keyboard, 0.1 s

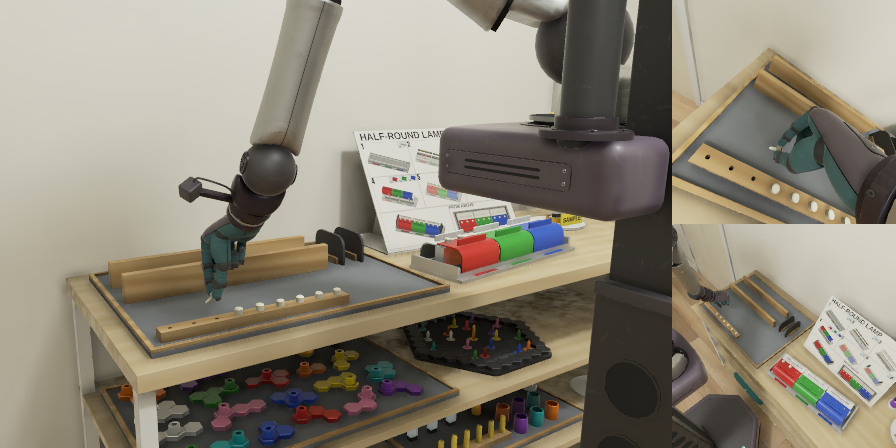R -190 316 931, -11 99 -7, -54 0 84, 0, tips 16 36 125, 16 58 126, 7 44 67, -10 41 60, -22 41 54. Base. Camera 369, 0 22 98, 100 -1 0

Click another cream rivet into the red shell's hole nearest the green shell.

> a2 s6 i3 l4 x1
